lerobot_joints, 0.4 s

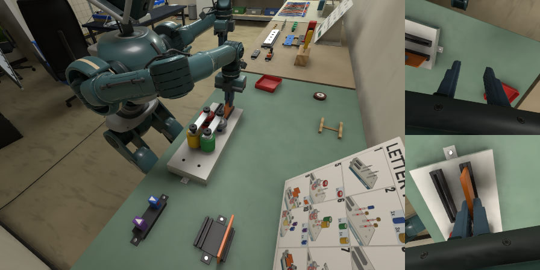R joints 107 0 -100 88 -72 82 -4, 388 85 102, 1 -1 -100, 100 0 1, 5. L joints 116 68 -74 128 -56 113 -107, 284 265 244, 1 0 -100, -9 100 0, 37. Torso joints 285. Base. Camera 587 -521 542, -34 63 -70, 90 44 -5
{"right_j1.pos": 107.4, "right_j2.pos": -0.4, "right_j3.pos": -99.7, "right_j4.pos": 88.4, "right_j5.pos": -72.5, "right_j6.pos": 81.8, "right_j7.pos": -4.2, "right_grip.pos": 5, "left_j1.pos": 115.5, "left_j2.pos": 68.4, "left_j3.pos": -74.4, "left_j4.pos": 128.1, "left_j5.pos": -56.5, "left_j6.pos": 113.3, "left_j7.pos": -106.7, "left_grip.pos": 34, "t1.pos": 285.4, "forward.pos": 0.0, "left.pos": 0.0, "turn_left.pos": 0.0}

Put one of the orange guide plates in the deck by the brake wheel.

{"right_j1.pos": 106.9, "right_j2.pos": -0.5, "right_j3.pos": -100.2, "right_j4.pos": 88.5, "right_j5.pos": -73.0, "right_j6.pos": 81.3, "right_j7.pos": -4.0, "right_grip.pos": 0, "left_j1.pos": 115.5, "left_j2.pos": 68.4, "left_j3.pos": -74.4, "left_j4.pos": 128.1, "left_j5.pos": -56.5, "left_j6.pos": 113.3, "left_j7.pos": -106.7, "left_grip.pos": 34, "t1.pos": 285.4, "forward.pos": 0.0, "left.pos": 0.1, "turn_left.pos": 0.0}
